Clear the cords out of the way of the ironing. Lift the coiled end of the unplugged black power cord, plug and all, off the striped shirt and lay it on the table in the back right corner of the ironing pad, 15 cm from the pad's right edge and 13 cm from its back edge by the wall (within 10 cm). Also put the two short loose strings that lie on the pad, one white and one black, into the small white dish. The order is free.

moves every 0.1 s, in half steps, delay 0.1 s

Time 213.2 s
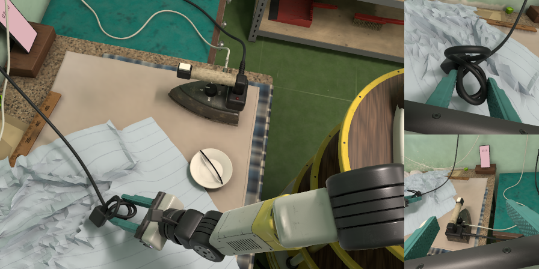C563 R577658445417553483481501598110e677583390 L472743327426557535543500591045e569629295

L481460584
L480480597
L480492600501502502492
L480496600
L480496600
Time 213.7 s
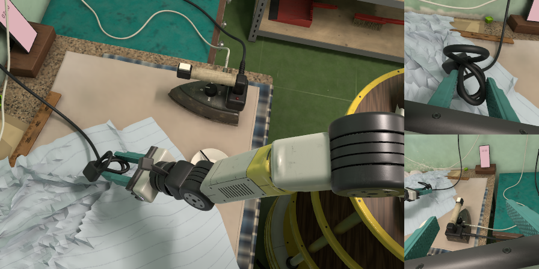C563 R577658445417553483481501598110e677583390 L466738353426557536544500590044e566627313

L481496601e491514599
L481496601498502501492e499516613
L479496603e503520615
L480496600e506526610
L480494600501500502500e510532605
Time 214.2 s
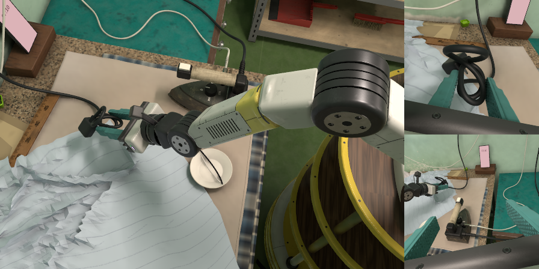C563 R577658445417553483481501598110e677583390 L460738381427558537545500589043e566632341

L480496600e511538595
L478500598e510546584
L480514587501502502500e507554576
L487538565e501564560
L491556540
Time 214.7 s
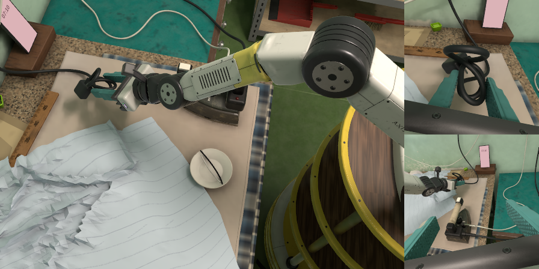C563 R577658446417553483481502598110e677583390 L454742405427558538546500589043e568644362

L495562521
L498558511
L501546504
L501528502
L502512499
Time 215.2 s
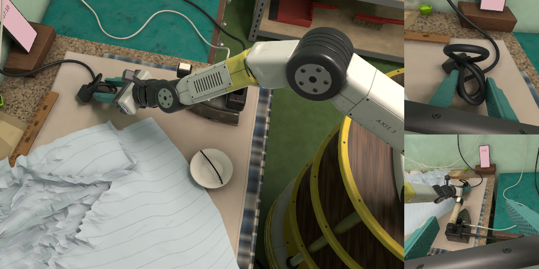C563 R577658446417553483481502598110e677583390 L453756409427557538546500589042e566657368

hold
hold
L500498497500500500492
hold
hold
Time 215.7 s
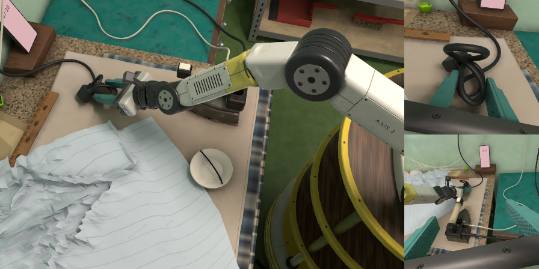C563 R577658446417553483481502598110e677583390 L453756409427557538546500589042e566658368

L500498497500500500536
hold
hold
hold
hold
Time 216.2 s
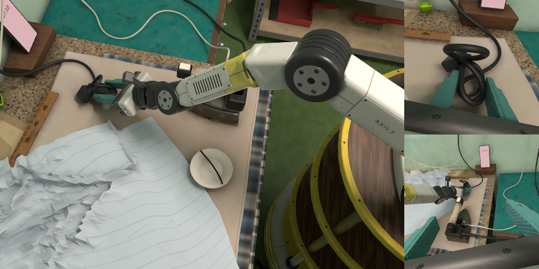C563 R577658446417553483481502598110e677583390 L453756409427557538546500589054e566658367

hold
hold
hold
L507496495
L519482489
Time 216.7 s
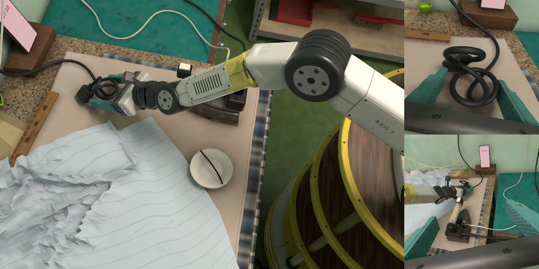C563 R577658446417553483481502598110e677583390 L453756409427557538546500589078e566657368

L531464481
L539452475
L543448470
L541440461500504500500
L537434455500508500500
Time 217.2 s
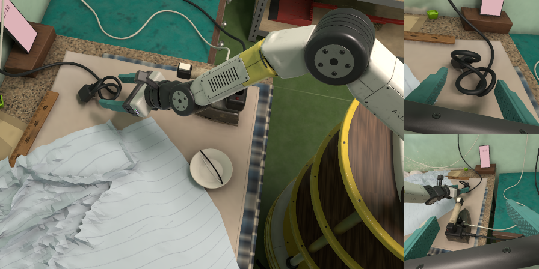C563 R577658446417553483481502598110e677583390 L463744401427557539547500588078e572640366

L531428447499512498500
L529426443499514498500
L526424440500516500500
L525428446502516499500
L519442455502512499500
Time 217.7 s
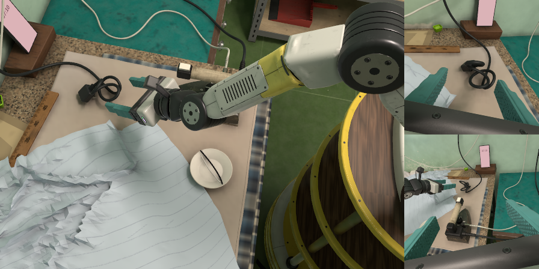C563 R577658446417553483481502598110e677583390 L471724387433557547557500582078e576620346

L514460468500508500500
L509480484
L504492495
hold
hold
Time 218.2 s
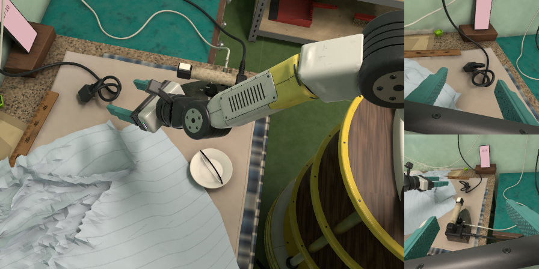C563 R577658445417553483481502598110e677583390 L472719383434557549560500580078e577616341

hold
L502498499
hold
hold
hold
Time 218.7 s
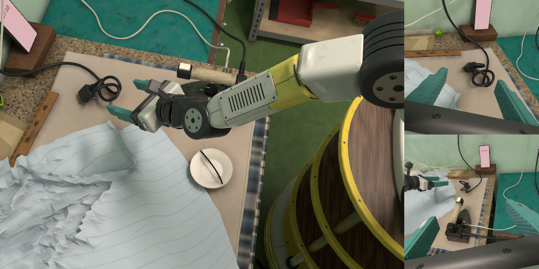C563 R577658445417553483481502598110e677583390 L472719383434557549560500580078e577616340

hold
hold
hold
hold
hold
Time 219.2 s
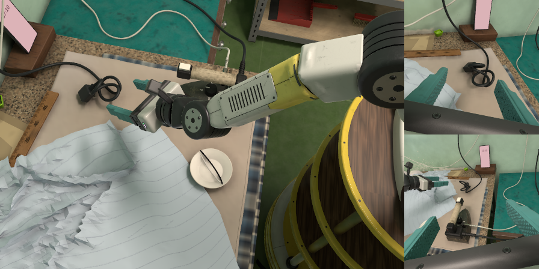C563 R577658445417553483481502598110e677583390 L472719383434557549560500580078e577616340

done
